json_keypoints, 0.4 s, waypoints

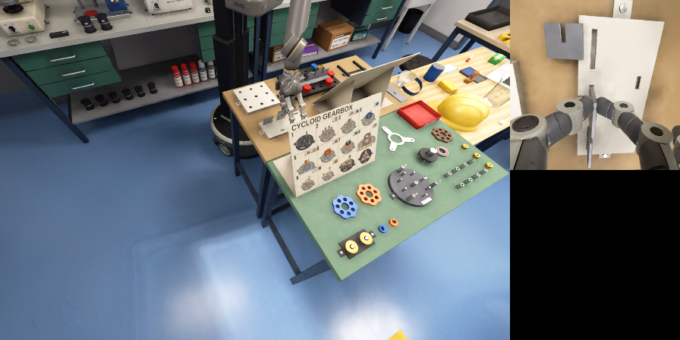R 525 -350 888, 9 -5 -99, 89 -45 10, 0, tips 0 -13 175, 30 107 169, 0 9 177, -30 107 170. Base. Camera 852 -1098 1588, -29 45 -84, 81 59 4
{"arm": {"points": [513.9, -343.9, 1007.0, 516.2, -345.1, 886.6, 533.9, -354.1, 888.7], "thumb": [0.0, -12.6, 174.8], "index": [30.3, 107.3, 169.3], "middle": [0.0, 8.6, 177.3], "ring": [-30.3, 106.9, 169.9]}, "base": [0.0, 0.0, 0.000]}

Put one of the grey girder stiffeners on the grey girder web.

{"arm": {"points": [512.5, -303.1, 1079.3, 515.0, -304.2, 958.9, 534.1, -309.9, 961.0], "thumb": [0.0, 11.5, 161.9], "index": [30.3, 94.6, 175.7], "middle": [0.0, -28.5, 153.2], "ring": [-30.3, 97.5, 175.5]}, "base": [-0.1, 0.0, 0.000]}
